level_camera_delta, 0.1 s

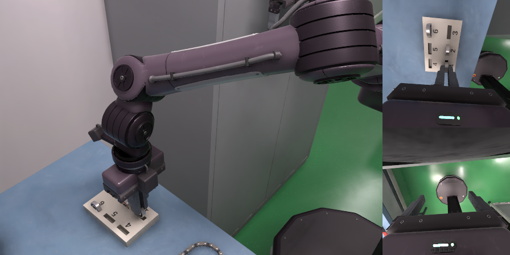R 248 419 926, 0 100 0, 67 0 74, 110. L -99 588 472, 0 100 0, 66 0 75, 8. Camera 640, 0 64 77, 100 -1 0

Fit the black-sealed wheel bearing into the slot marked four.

R500500500500500500500 L496491496500500500492
